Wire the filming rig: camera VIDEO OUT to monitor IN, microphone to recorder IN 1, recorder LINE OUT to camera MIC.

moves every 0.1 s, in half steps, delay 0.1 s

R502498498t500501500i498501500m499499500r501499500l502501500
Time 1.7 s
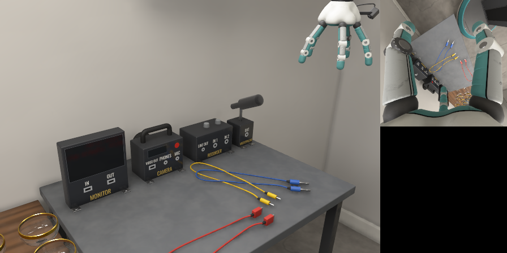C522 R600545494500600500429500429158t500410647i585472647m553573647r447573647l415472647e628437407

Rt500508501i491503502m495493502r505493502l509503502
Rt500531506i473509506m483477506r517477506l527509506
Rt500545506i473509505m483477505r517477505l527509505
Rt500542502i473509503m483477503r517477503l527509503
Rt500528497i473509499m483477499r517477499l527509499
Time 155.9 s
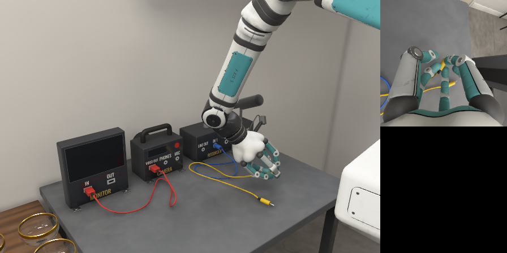C522 R560625478566575510491521403033t500469646i514496646m517524647r496513647l488493646e553491429

R504490519500462498500
R503490521502464498500
R501488520502462500500
R497486520500462500500
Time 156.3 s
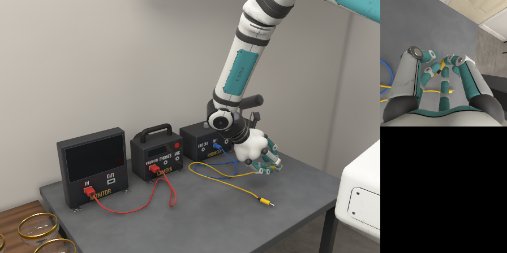C522 R561623483561574528518521404033t500469646i514496646m517524647r496513647l488493646e553486427

R493486519500462500500
R491486519500462500500
R489486519500462500500
R485484518502464500500
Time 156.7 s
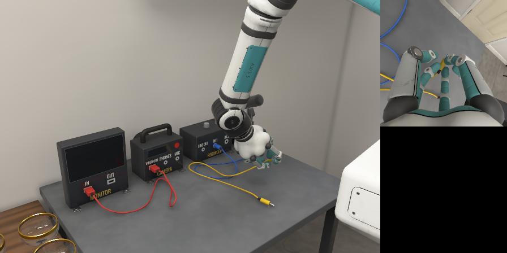C522 R558621487551574544545521413033t500469646i514496646m517524647r496513647l488493646e555482425

R481482518502464500500
R480482517502462500500
R479482519500462500500
R480482517500462500500
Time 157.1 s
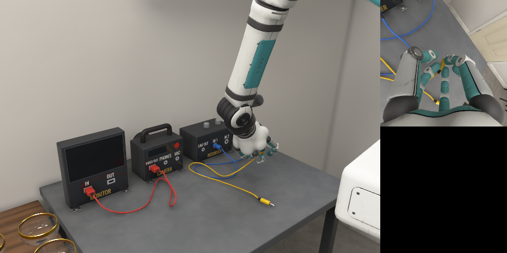C522 R554617492537573557567521429033t500469646i514496646m517524647r496513647l488493646e557477424

R478482517502462500500
R478482517502462500500
R480482517500462500500
R479482519500462500500
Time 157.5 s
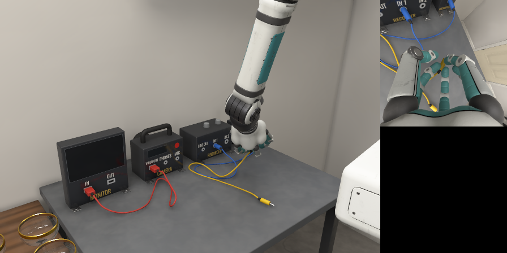C522 R548614496520573565584521451033t500469646i514496646m517524647r496513647l488493646e560474423

R479482519502462500500
R477482519502462500500
R477484519500462500500
R475482523500464500500
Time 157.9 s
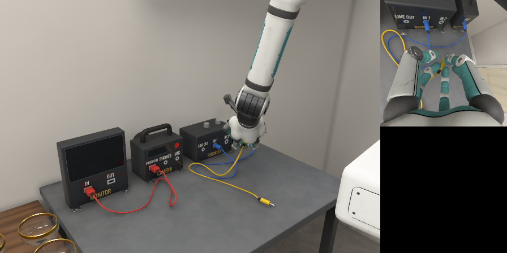C522 R542610500501573569595521476033t500469646i514496646m517524647r496513647l488493646e565471424

R470482526502464502500
R466484528502464502500
R464488531500464500500
R459490535500466500500
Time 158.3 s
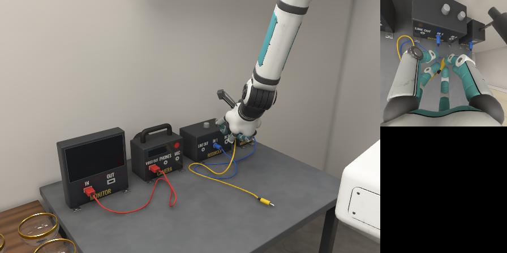C522 R535607506483572567598521502033t500469646i514496646m517524647r496513647l488493646e568470426

R453490538500468500500
R448490542500468502500
R448492542502468502500
R451494538502470500500
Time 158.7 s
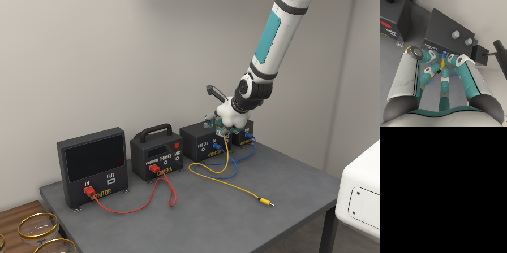C522 R524606515468572561594521525033t500469646i514496646m517524647r496513647l488493646e569474430

R457494533500476500500
R468494526500480500500
R482496516
R493498505500494502500
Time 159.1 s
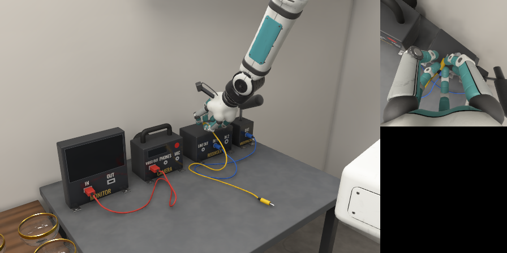C522 R515605522458572555589521540033t500469646i514496646m517524647r496513647l488493646e569478432

hold
hold
Rt500506500i494502500m496495500r493501500l495503501
Rt500510500i492502499m495493500r489501499l492505501
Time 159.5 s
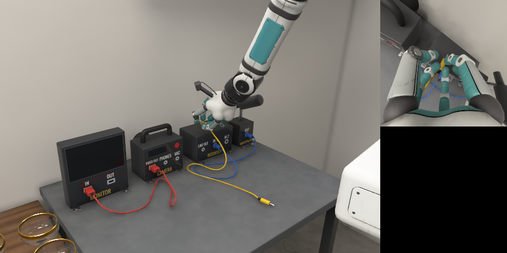C522 R514605522457572554588521542033t500469647i514496646m517523647r496513647l488493646e569479433

Rr484503500l490508501
Rr486499498l494509499
Rr491495498l501508498
Rr501489497l510506495
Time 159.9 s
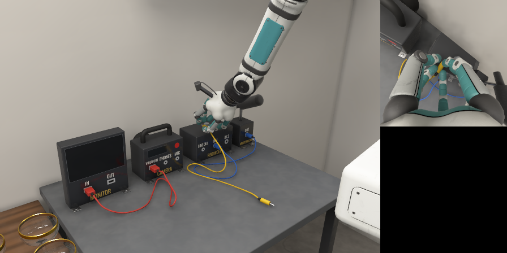C522 R514605522457572554588521542030t500479646i506498646m512517647r481519647l475497649e569479433

Rr505488497
hold
Rr503491497l503507498
Rr502493497l496506501
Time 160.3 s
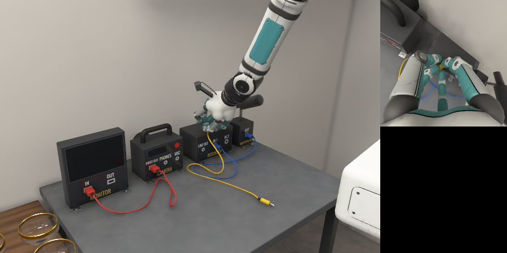C522 R514605522457572554588521542026t500479646i506498645m512517647r483513647l485498645e569479433

Rr502495498l501503499
hold
hold
hold
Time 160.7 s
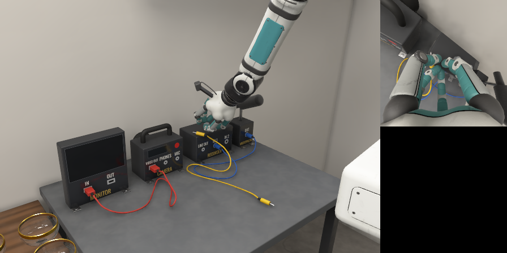C522 R514605522457572554588521542025t500479646i506498645m512517647r484511646l485499645e569479433

hold
R498514498
R496530497
R498532498
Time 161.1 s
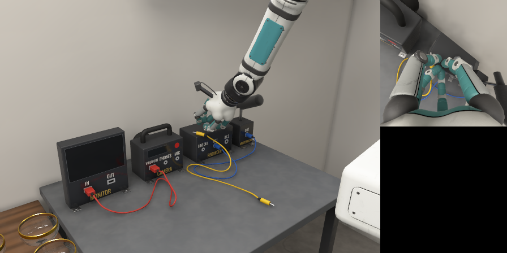C522 R514607522457572554588521542024t500479646i506498645m512517647r484511646l486499644e568481434

R500522500
R502516498
R502516498
R500510500
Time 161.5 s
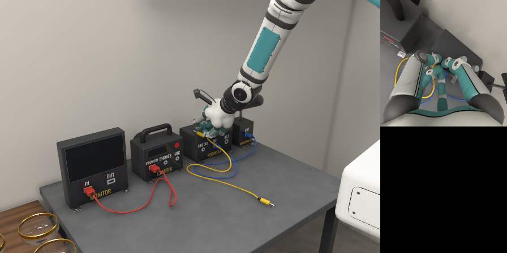C522 R514612522457572554588521542024t500479646i506498645m512517647r484511646l488500643e568484435

hold
hold
hold
hold
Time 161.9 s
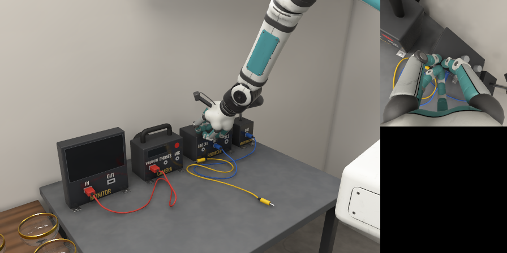C522 R514613522457572554588521542025t500479646i506498645m512517647r484511646l489500643e568485435

hold
R514488484500502500500
R526478469500506500500
R529478464500514500500
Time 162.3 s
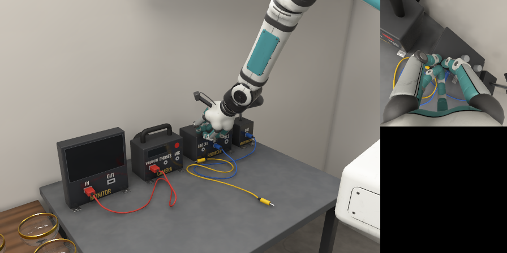C522 R515612520458572555589521541025t500479646i506498645m512517647r484511646l488500643e569481434

R525486467500524500500
R522494471500528500500
R522496473500532500500
R522498471500534500500
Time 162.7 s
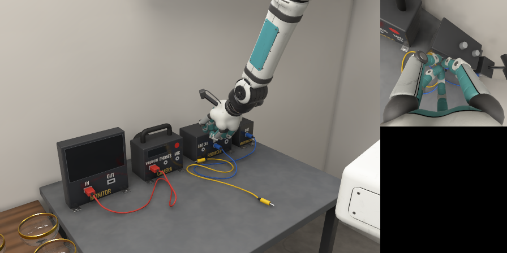C522 R521609513467572561594522525025t500479646i506498645m512517647r484511646l488500643e566476429

R522496471500538500500
R524498471498540500500
R526500469498544500500
R529500467500548498500
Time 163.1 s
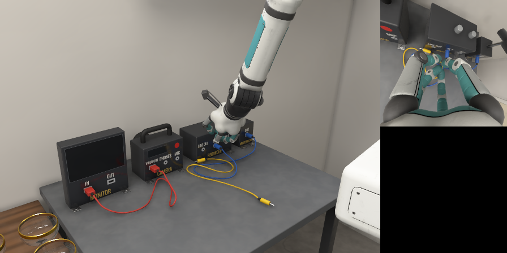C522 R526609507485572567598522498025t500479646i506498645m512517647r484511646l488500643e562474425

R527500463500550498500
R525502463498550500500
R521504462498552502500
R519506464500552500500
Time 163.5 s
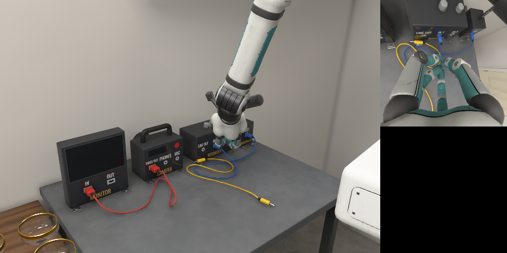C522 R532610500510573568591521463025t500479646i506498645m512517647r484511646l488500643e556474420

R517508464500552500500
R515508464500550500500
R515508466498550502500
R517510466498550502500
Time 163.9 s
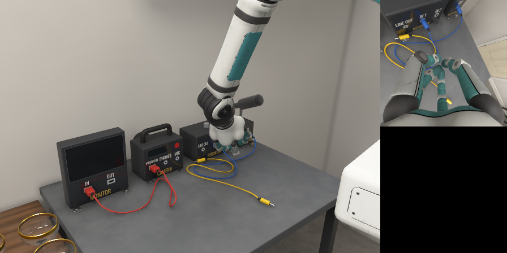C522 R535611492534573559571522433025t500479646i506498645m512517647r484511646l488500643e550478418

R515510466500552500500
R515510466500552500500
R515510466498550500500
R514510468498548502500
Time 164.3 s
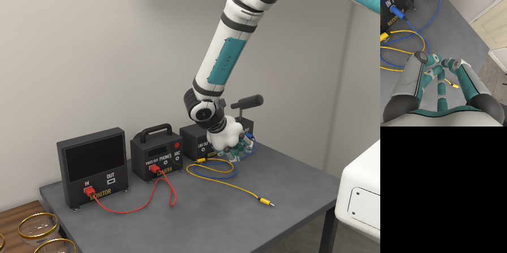C522 R539614484553574542541521411025t500479646i506498645m512517647r484511646l488500643e546484419

R514510468500548502500
R515512466500548500500
R512514467500548500500
R512514467500548502500
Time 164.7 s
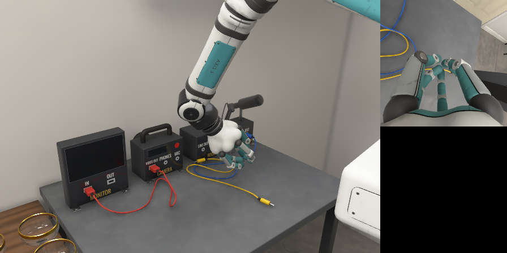C522 R541617476564574521507521403025t500479646i506498645m512517647r484511646l488500643e545489421

R514514470500548502500
R514514470498546502500
R512514467498546502500
R512514469500544502500
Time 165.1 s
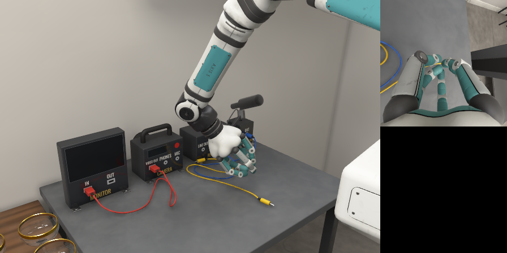C522 R544620469566575498473521406025t500479646i506498645m512517647r484511646l488500643e547494425

R512514471500540500500
R509510477500532500500
R508506483500522500500
R505502493500512502500
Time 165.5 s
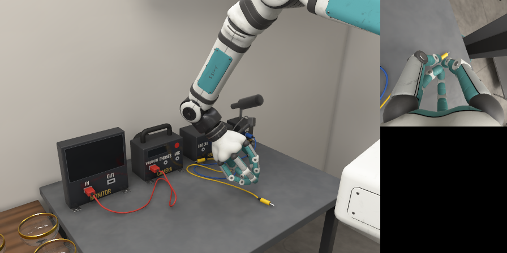C522 R545623463563575480449521417025t500479646i506498645m512517647r484511646l488500643e548496427

hold
hold
R502498498500500500500
Rt500492500i506498501m504505500r503507500l494495503
Rl490494503
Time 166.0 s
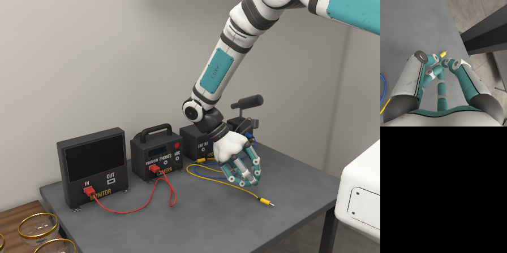C522 R546623462562575478446520418025t500479646i506498645m512517647r484511647l488499643e549496428

Rm503504500l491494503
hold
hold
hold
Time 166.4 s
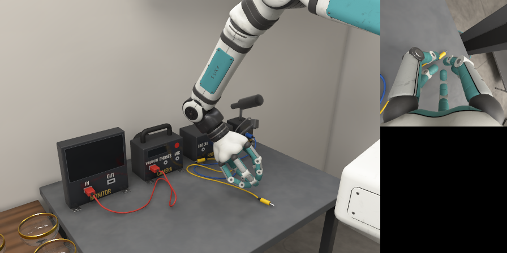C522 R546623462562575478446520418035t500471646i512496646m515521647r487518647l479493646e549496428

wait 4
R513510496500506500500
R525522493500510500500
R536532491500514500500
R538536487500518500500
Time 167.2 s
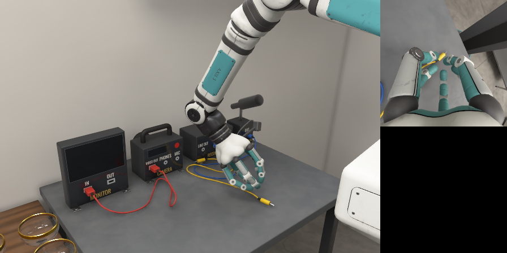C522 R549627461561575475442521421035t500471646i512496646m515521647r487518647l479493646e550498430

R534536488500516500500
R525530491500510500500
R517524492
R511516495
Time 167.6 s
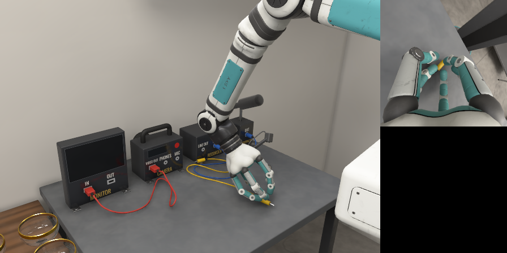C522 R555634459558575469435521427035t500471646i512496646m515521647r487518647l479493646e552502433

R504508499
hold
R502500498r499500501
Rr498500501l498501501
Rr502494501l506504501
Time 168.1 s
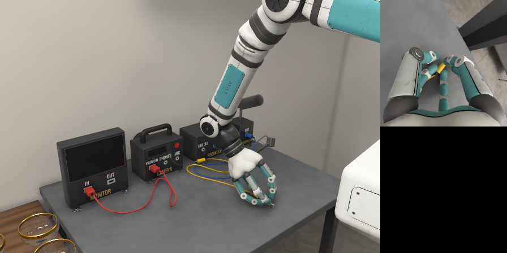C522 R556636458558575469435521427035t500471646i512496646m515521647r488518646l479493646e552503433

Rr505489499l511506499
Rr505489499l510506499
Rr505487498l512507498
Rr502486496l511509496
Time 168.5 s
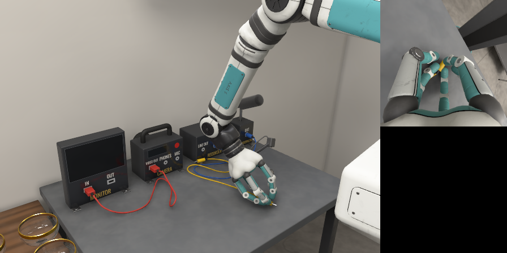C522 R556636458558575469435521427031t500471646i512496646m515521647r493514649l486493649e552503433

Rr499486494l509511494
hold
hold
hold
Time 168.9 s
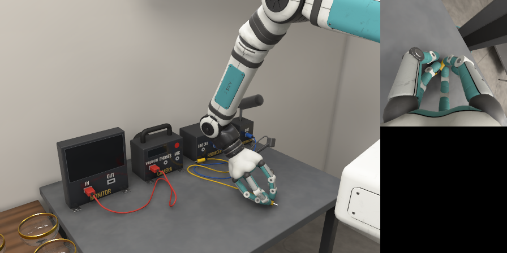C522 R556636458558575469435521427030t500472646i512496646m515521647r495513648l488493648e552503433

hold
R502486500500494502500
R502472498500490502500
R500468498502488500500
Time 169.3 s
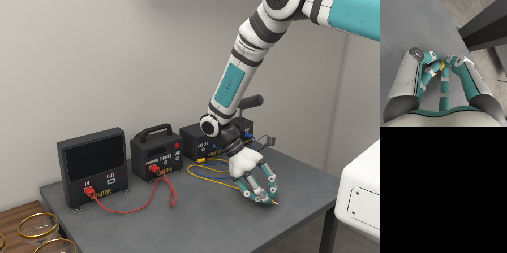C522 R556633458559576471437520425030t500472646i512496646m515521647r495513648l488493648e552500432

R500472498500490498500
R500482500500494500500
R502494500500498500500
hold
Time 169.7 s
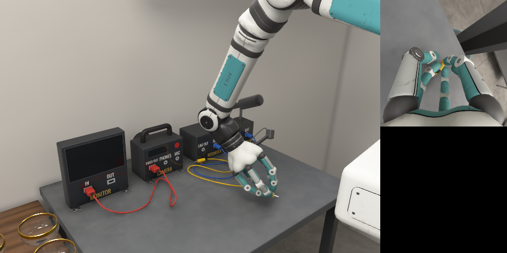C522 R556630458560575474441521422030t500472646i512496646m515521647r495513648l488493648e552497431

R502498498
R502496500500498500500
R501496506500492500500
R500494512500482500500
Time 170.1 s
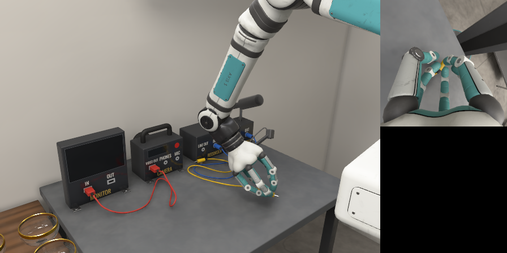C522 R556629459561575476443521420030t500472646i512496646m515521647r495513648l488493648e552497430

R502492518500472500500
R503490525500466500500
R503488527500462500500
R503488527500462498500
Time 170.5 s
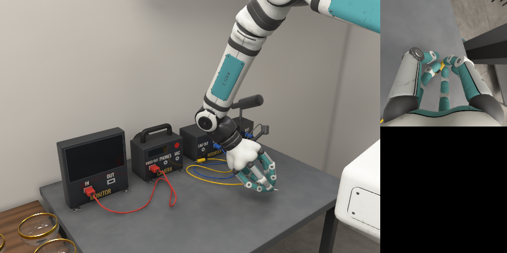C522 R556628464565575491463520409030t500472646i512496646m515521647r495513648l488493648e550494428

R503490527500462498500
R504490527500462500500
R503488527502462500500
R503488525502460500500
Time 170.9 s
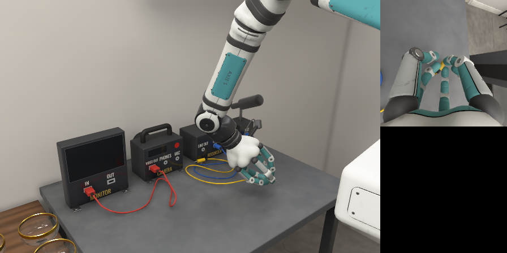C522 R556626471566575509490521403030t500472646i512496646m515521647r495513648l488493648e549491426

R503488527500460500500
R504490527500462498500
R504490527500462498500
R503488527500462500500
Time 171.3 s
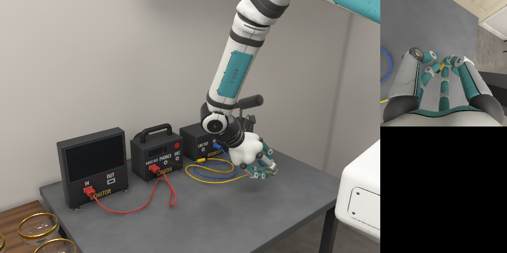C522 R556624477561574528519521404030t500472646i512496646m515521647r495513648l488493648e550487424

R501486526500462500500
R499486526502462500500
R495486526502462500500
R491484523500462500500
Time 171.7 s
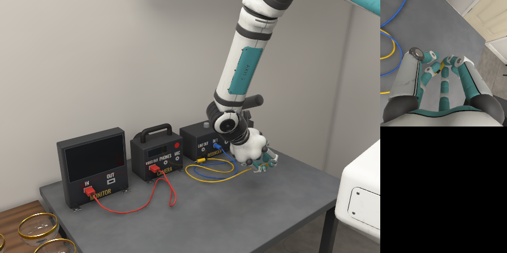C522 R555621484551574544545521413030t500472646i512496646m515521647r495513648l488493648e552482423

R485482522500462500500
R483482522502462500500
R481482522502462500500
R481482522500462500500
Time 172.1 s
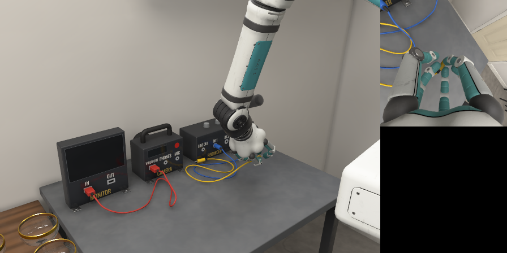C522 R551618489537573557568521430030t500472646i512496646m515521647r495513648l488493648e554478422

R479480521500462500500
R479482521502460500500
R479482519502460500500
R481482520502462500500
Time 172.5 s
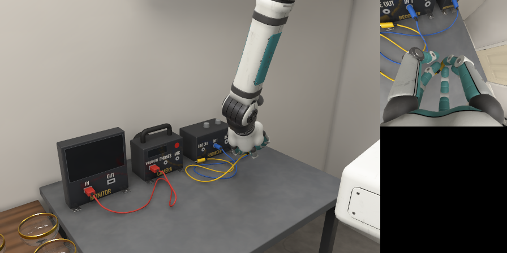C522 R545614494519573566585521452030t500472646i512496646m515521647r495513648l488493648e558474422

R481482522500462500500
R479480523500462500500
R479480523500462500500
R479482523502462502500
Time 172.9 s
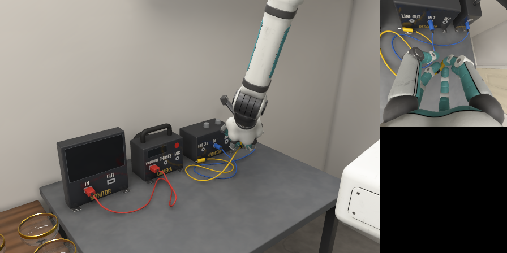C522 R540610499500573568595520478030t500472646i512496646m515521647r495513648l488493648e563471423

R474482527502462502500
R470484530500462500500
R465486536500464500500
R460488539500466502500
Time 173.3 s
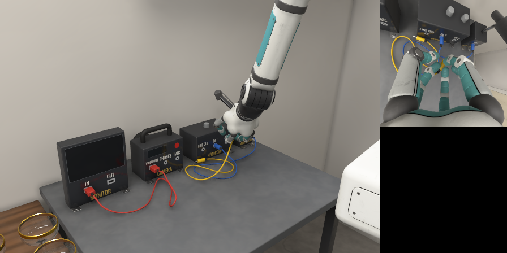C522 R532607505482573566598521504030t500472646i512496646m515521647r495513647l488493648e567470425

R456488543502466502500
R452490546502466500500
R453492546502470500500
R454494544500472502500
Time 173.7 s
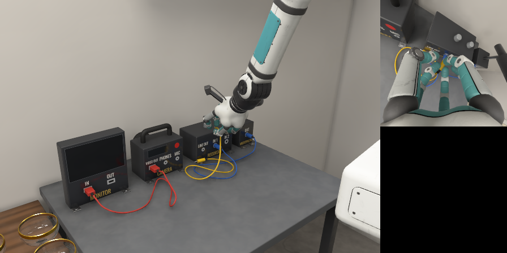C522 R522606515467572561594521527030t500472646i512496646m515521647r495513647l488493648e569474429

R459492537500474502500
R470494530500478500500
R481496520
R493498507500494500500
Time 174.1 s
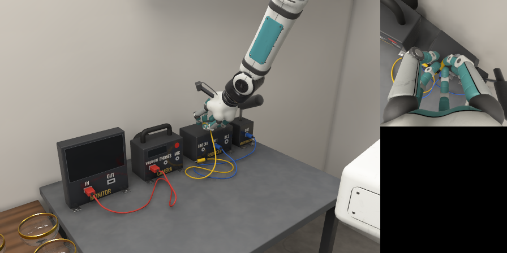C522 R515605522458572555589521540030t500472646i512496646m515521647r495513647l488493648e569478432

hold
hold
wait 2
R500498498
R499498496
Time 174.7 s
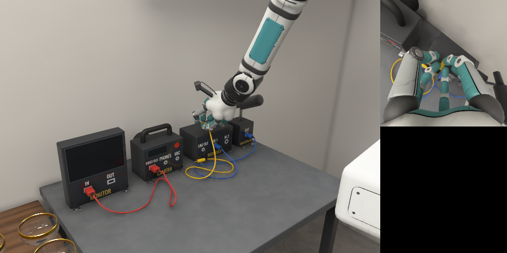C522 R514605522457572554588521542030t500472646i512496646m515521647r495513647l488493648e569478432

hold
hold
hold
R507512495502494502500
